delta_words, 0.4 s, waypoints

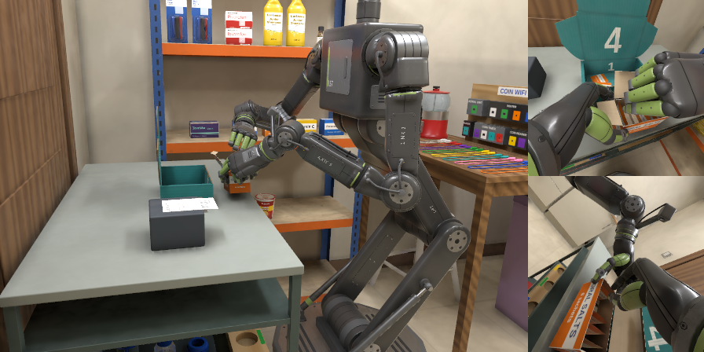R -64 277 1170, -29 83 -47, 30 -39 -87, 0, tips 15 36 124, 16 57 125, 6 43 74, -10 40 66, -21 39 60. L -64 308 1145, -14 75 65, 97 -3 25, 54, tips 15 -12 124, 23 -80 126, 6 -81 125, -10 -43 56, -22 -42 51. Base. Camera 372, 0 26 97, 100 -2 0

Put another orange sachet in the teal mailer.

R right 1 down 13 near 3 tipnear 1t500500500i500500500m500500500r500500500l500500500 L right 0 close 15t501481497i500507499m500509498r500500500l501501501 B500500500
